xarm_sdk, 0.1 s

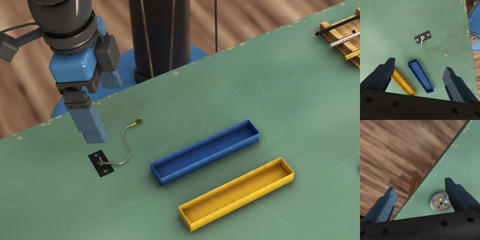R 646 -135 158, 0 0 -100, 0 100 0, 94. L 605 161 134, -3 17 -98, -99 -15 0, 94. Camera 1109 429 733, -63 -20 -75, -27 96 -2
right.set_servo_cartesian([645.7, -135.4, 158.2, -180.0, 0.0, 180.0])
right.set_gripper_position(850)
left.set_servo_cartesian([605.4, 160.9, 133.7, -179.9, 10.0, -81.1])
left.set_gripper_position(850)

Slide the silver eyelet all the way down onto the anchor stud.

finish()
